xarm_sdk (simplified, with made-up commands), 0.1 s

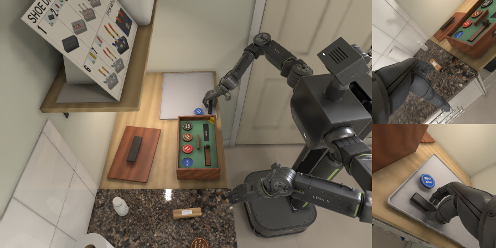R 462 -343 23, 0 0 -100, 97 -23 0, 24, tips 13 21 104, 20 58 105, 5 58 105, -8 34 56, -18 33 51. L 468 284 191, 0 0 -100, -97 25 0, 81, tips 13 10 103, 18 -89 104, 3 -90 105, -11 -90 102, -24 -88 86. Base. Camera 705 624 1088, -6 -62 -78, -99 14 -3
right.set_servo_cartesian([462.1, -342.7, 23.5, 180.0, 0.2, 76.6])
right.set_gripper_position(256)
right.move_thumb(12.5, 21.3, 104.4)
right.move_index(20.0, 57.9, 105.3)
right.move_middle(5.3, 58.3, 104.9)
right.move_ring(-8.0, 33.9, 55.9)
right.move_little(-18.2, 33.0, 50.5)
left.set_servo_cartesian([468.4, 283.7, 190.9, 179.8, 0.0, -104.4])
left.set_gripper_position(850)
left.move_thumb(12.7, 10.3, 103.3)
left.move_index(17.8, -89.0, 104.3)
left.move_middle(3.4, -89.5, 105.3)
left.move_ring(-10.6, -90.1, 102.1)
left.move_little(-23.7, -87.9, 85.8)
base.move(0.0, 0.0, 0.0)

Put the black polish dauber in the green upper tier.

right.set_servo_cartesian([462.1, -342.6, 17.9, 180.0, 0.2, 76.6])
right.set_gripper_position(171)
right.move_thumb(12.5, 25.1, 104.4)
right.move_index(20.0, 52.8, 105.3)
right.move_middle(5.3, 55.0, 104.9)
right.move_ring(-8.0, 33.9, 56.0)
right.move_little(-18.1, 33.0, 50.6)
left.set_servo_cartesian([468.1, 283.8, 190.9, 179.8, 0.0, -104.4])
base.move(0.1, -0.1, 0.0)
